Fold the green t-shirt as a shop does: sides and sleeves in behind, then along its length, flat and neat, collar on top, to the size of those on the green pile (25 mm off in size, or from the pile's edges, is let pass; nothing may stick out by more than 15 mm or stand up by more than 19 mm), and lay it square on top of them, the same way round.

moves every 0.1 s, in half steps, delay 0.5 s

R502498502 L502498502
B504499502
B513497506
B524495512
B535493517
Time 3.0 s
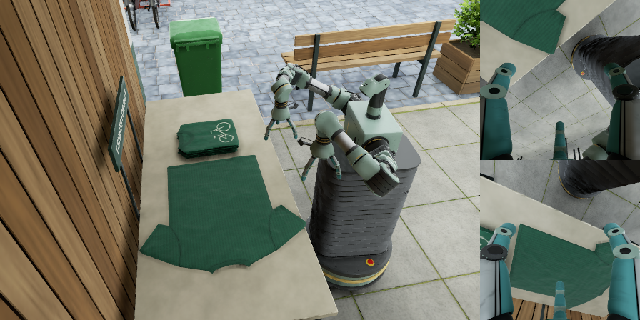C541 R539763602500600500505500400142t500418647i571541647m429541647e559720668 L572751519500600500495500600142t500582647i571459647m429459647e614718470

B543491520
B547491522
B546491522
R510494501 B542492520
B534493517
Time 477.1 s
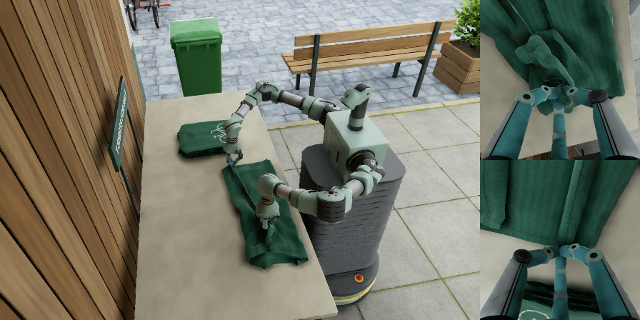C541 R478820613497600500400497500000t500491644i508503643m496504643e525740664 L518804494500600500597500525001t500510644i505495643m495495643e568725448

R482478496500502502500 L454454495500488504500
R480480496 L454454495499486506500
R480480496500504502500 L452456495499486506500
R478482498 L453460493499486506500
R480482498 L451466492499486506500
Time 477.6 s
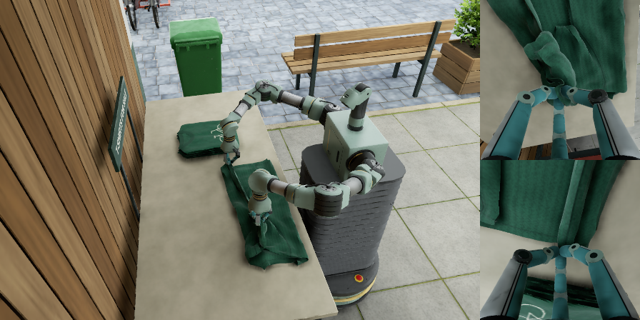C541 R474817613496600500400496501000t500491644i508503643m496504643e524739662 L509797493499600500594501534001t500510644i505495643m495495643e566722452

R478486496 L451472492499486506500
R478490496498502502500 L451480492499486506500
R478494496 L450490494499490506500
R476496497500504504500 L451498492499492510500
R476498495499504506500 L450506494499494512500
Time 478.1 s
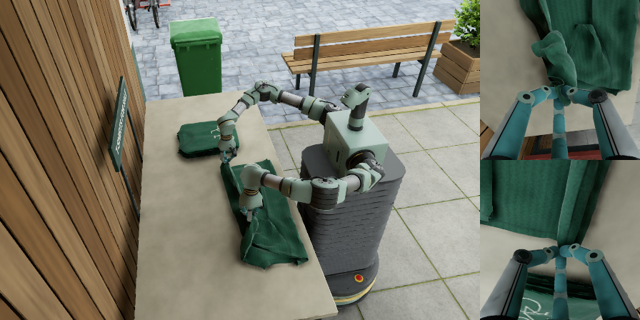C541 R470814612495600500400495502000t500491644i508503643m496504643e523737659 L499788492496600500590504542001t500510644i505495643m495495643e563719456

R476500495499504506500 L449512492498496514500
R476502495499504506500 L449518492498496514500
R476504495 L449522492499496512500
R476506495499502506500 L451524492499496512500
R474506495497502506500 L453526493499496512500
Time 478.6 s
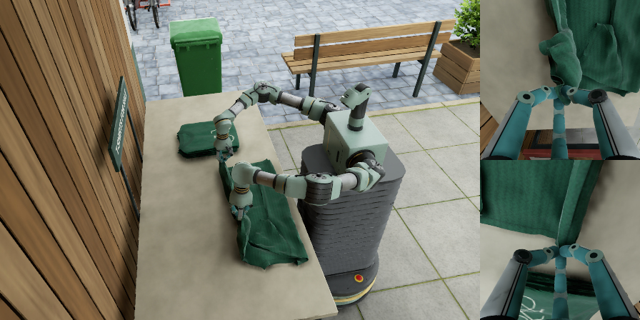C541 R465812611495600499400495504000t500491644i508503643m496504643e521737656 L489785490492600499587508549001t500510644i505495643m495495643e558719461

R474506495497502506500 L453528493498496514500
R476506495497504506500 L455528493498496514500
R478508496 L455528491498496514500
R478508496499504506500 L457528491499496512500
R478506496 L458526493499496512500
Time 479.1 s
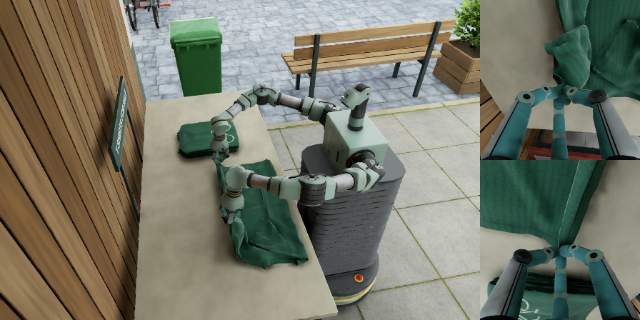C541 R460813610491600499401491506000t500491644i508503643m496504643e520739653 L478789489484599498584515552001t500510644i505495643m495495643e554723464

R478506496499502506500 L460526494499498512500
R480506498499502508500 L462524494499498512500
R480508498499502508500 L464522494497498512500
R482506496499502508500 L466520494497498512500
R482508496497502508500 L468522494499500510500t500478486
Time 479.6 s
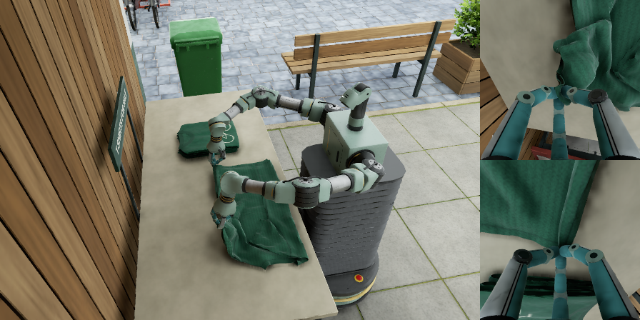C541 R455815609488599498401488508000t500491644i508503643m496504643e519741651 L468795487476597496581522554001t500510644i505495643m495495643e550729467

R484508496497502508500 L470522495499500510500
R484508496497502508500 L472522495499500510500
R484508496499502506500 L474520495499498510500
R486508496499502506500 L474518495499498510500
R486508498499502506500 L476518495499498510500
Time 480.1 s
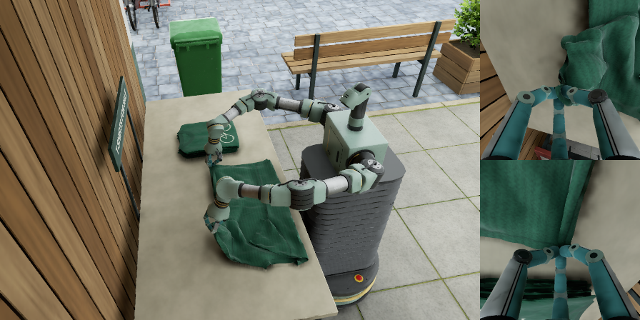C541 R450817608484599497402484510000t500491644i508503643m496504643e518744648 L460800486469595494578529555001t500510644i505495643m495495643e546734469

R488508499499502506500 L478518496499500508500
R488508499499502506500 L480516496499500508500
R490506499499502506500 L482516498499500508500
R490506499 L482514498
R492504499500502504500 L486512498499500506500
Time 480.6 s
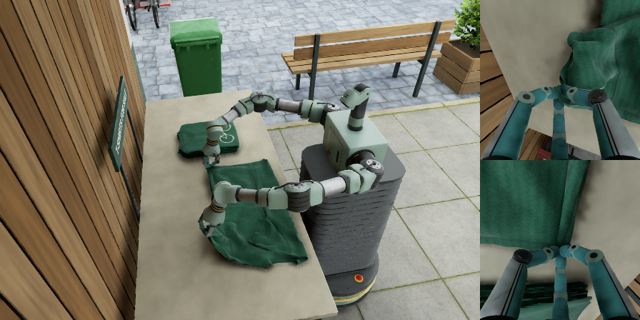C541 R446819607479598496403480511000t500491644i508503643m496504643e517746647 L454805485463593494576534555001t500510644i505495643m495495643e544739471

R494502497 L492508499
hold
R502498498500500502500
hold
hold
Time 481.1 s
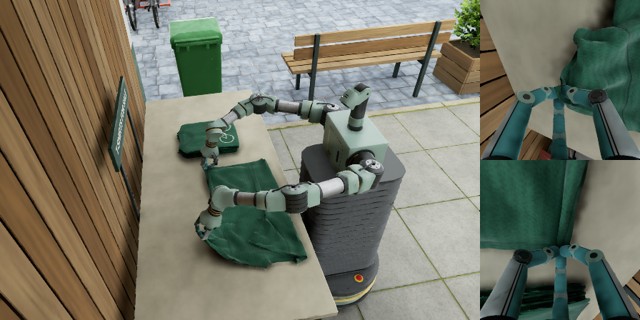C541 R443821607476597496404477513000t500491644i508503643m497504643e516748646 L449808484458591493574538555000t500510644i505495643m495495643e542743473

hold
hold
hold
R504494500 L508492501
R508492503500500498500 L514488502500500498500
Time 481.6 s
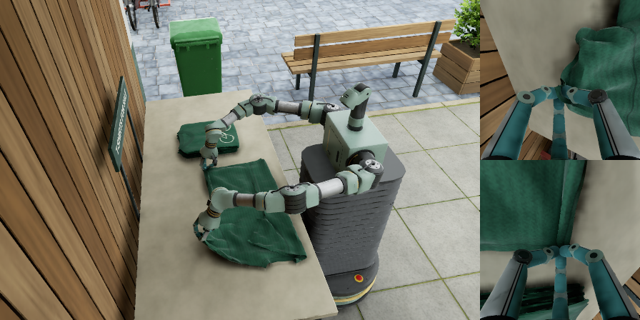C541 R442822607475597496404475513000t500491644i508503643m497504642e516749645 L447810484457590493573539555000t500510644i505495643m495495643e542745474

R510490503500498498500 L520482502500500496500
R512488503 L524480503501500494500
R512488501500498498500 L528480503501500492500
R512486501500498496500 L530480505501500492500
R512486501 L530478505501500490500
R512486503500498496500 L532476506501502490500
R514488504502498496500 L534476506501502490500
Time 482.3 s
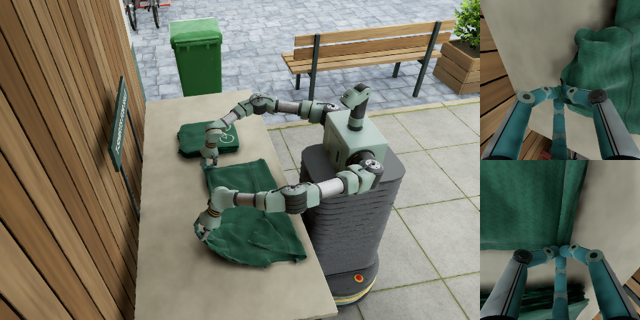C541 R443822607475597496404476513000t500491644i508503643m497504642e516748646 L448809484458590493574539555000t500510644i505495643m495495643e542744473

R514488504502498496500 L536474506501502490500
R516486502502498496500 L538474506501500490500
R516486504500498496500 L538474506501500490500
R518486504501498494500 L540474506501502488500
R518486504 L542474507501502488500
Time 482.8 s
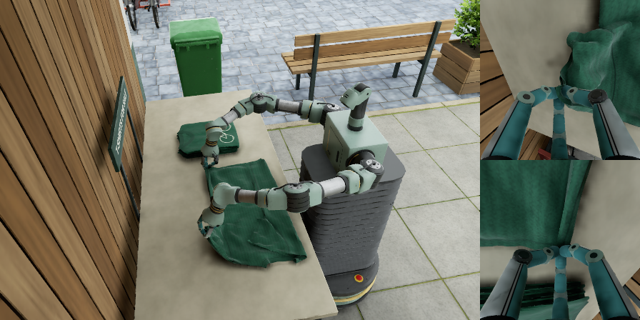C541 R444820607477597496403478511000t500491644i508503643m497504642e517747647 L453805485463593494576534555000t500510644i505495643m495495643e544740472

R518486502501498494500 L543472507501504488500
R518484502 L545470507501504488500
R520484502502498496500 L547470507502504486500
R520484504502498496500 L549468508502504486500
R520484504502496496500 L551468508502504486500
